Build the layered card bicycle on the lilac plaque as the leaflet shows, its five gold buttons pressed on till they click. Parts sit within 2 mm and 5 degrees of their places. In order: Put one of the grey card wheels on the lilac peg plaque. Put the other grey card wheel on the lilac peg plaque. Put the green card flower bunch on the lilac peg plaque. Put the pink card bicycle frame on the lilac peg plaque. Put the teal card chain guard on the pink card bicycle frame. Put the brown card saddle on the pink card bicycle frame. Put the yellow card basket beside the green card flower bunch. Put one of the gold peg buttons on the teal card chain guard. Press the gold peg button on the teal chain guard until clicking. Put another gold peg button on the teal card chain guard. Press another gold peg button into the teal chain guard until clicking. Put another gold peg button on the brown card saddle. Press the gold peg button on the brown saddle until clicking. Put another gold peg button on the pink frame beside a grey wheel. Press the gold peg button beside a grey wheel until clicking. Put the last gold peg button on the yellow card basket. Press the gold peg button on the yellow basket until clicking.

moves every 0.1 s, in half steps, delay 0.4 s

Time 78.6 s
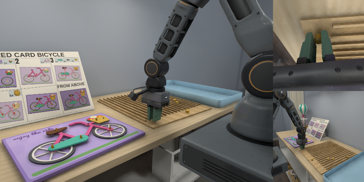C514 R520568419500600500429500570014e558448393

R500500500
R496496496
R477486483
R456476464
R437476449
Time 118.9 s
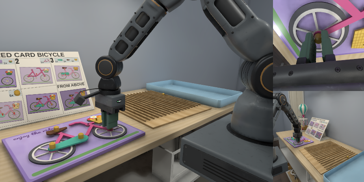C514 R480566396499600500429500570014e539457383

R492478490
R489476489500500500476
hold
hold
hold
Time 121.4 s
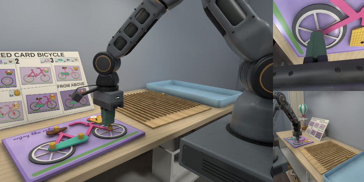C514 R480561395500600500429500570000e540456382

R575492564500504500500
R573500566500506500500
R573500564
R575500564500504498500
R577502566502504498500
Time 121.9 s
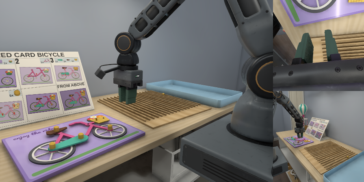C514 R496548409500600500432500573026e556446384

R575504566502504500500
R571506563500504500500
R563508555500504498500
R550510546502504498500
R527508527
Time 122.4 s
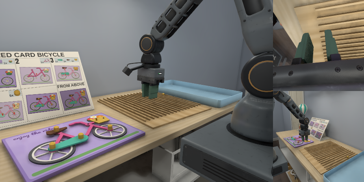C514 R517548427500600500435500576026e566443388

R508504508
hold
R500500500
B499500499
B492500495
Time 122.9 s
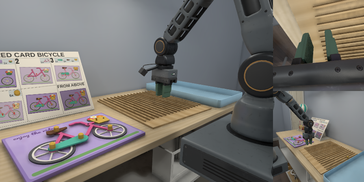C514 R530550438500600500437500578026e570443392

B479500488
B465501478
B453501469
B445502466
B442502465
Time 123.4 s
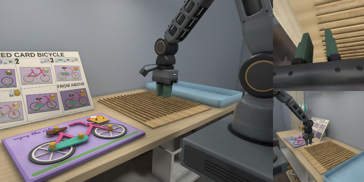C514 R531551437500600500438500578026e571443391

B444502467
B450502471
R500500500 B459501476
B472501485
B487501493
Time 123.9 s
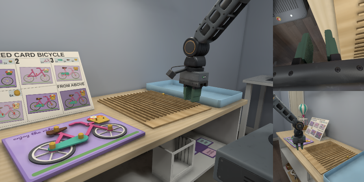C514 R558550422500600500447500585026e591443374

B500501494
B508500485
B512500469
B517500455
B521499444
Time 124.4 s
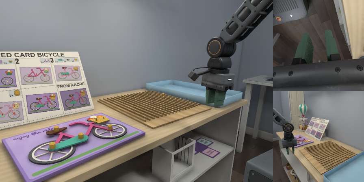C514 R573550412500600500453500588026e604443359

B525499435
R502500502 B527499429
B528498426
B528498425
B527498429
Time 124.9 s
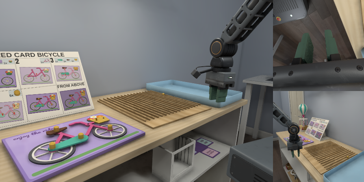C514 R582550427500600500467500594026e605443368

B525499436
B522499443
B518499454
B513500466
B508500481
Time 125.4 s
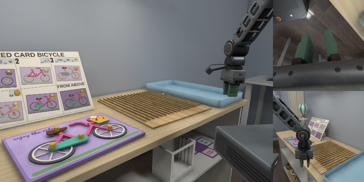C514 R606550449500600500494500600026e612443386

R498500498
B502500508
B503500521
B506500534
R498500500 B508500544
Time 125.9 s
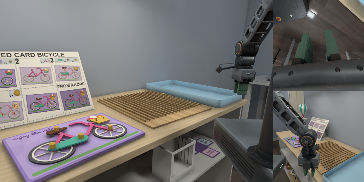C514 R620550457500600500507500600026e618443395

B509500552
R498500500 B511501560
B513501567
B514501572
B514501574
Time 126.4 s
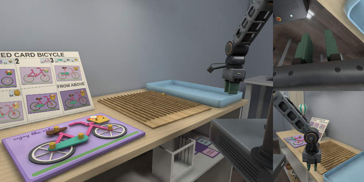C514 R608550459500600500496500600026e614443397

B514501577
R498500500500498500500 B514501575
B514501573
R500500500 B513501569
B512501562
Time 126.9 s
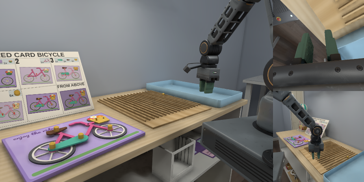C514 R579550460500600500470500595026e602443402

B510501554
B508501545
R502498500 B507500535
B505500524
B502500512
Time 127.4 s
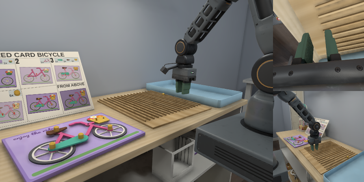C514 R554550455500600500447500585026e589443404

R502500502500502500500
hold
hold
hold
R502504530500498500500
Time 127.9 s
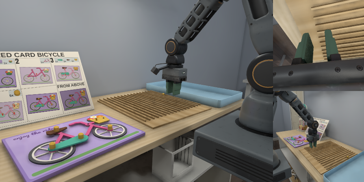C514 R542550450500600500437500578026e583443403

R501508562
R500510584500496500500
R501510592
R501510598500496500500
R501512598500496500500
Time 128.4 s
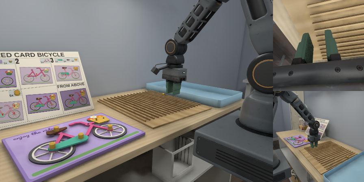C514 R543551454500600500437500578026e582444405

R503512596502496500500
R503512596502496500500
R501512598500496500500
R501512598500496500500
R501510596502496502500
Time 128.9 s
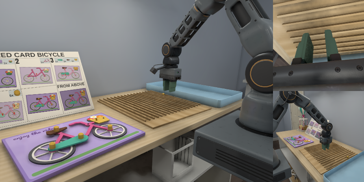C514 R543554480500600500435501576026e577452421

R501510596502496502500
R501516596502496500500
R501520594502496500500
R500520580500496500500
R499518562500496500500
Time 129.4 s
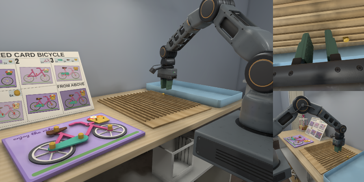C514 R543557507500600500432500573026e575466437

R500512534
R501504510
hold
hold
hold
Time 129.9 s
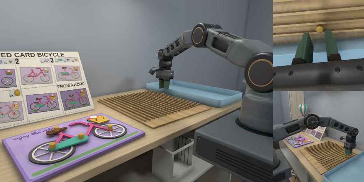C514 R543561527500600499429501571026e573489452

hold
hold
R498498500
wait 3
R500522496
R500540492
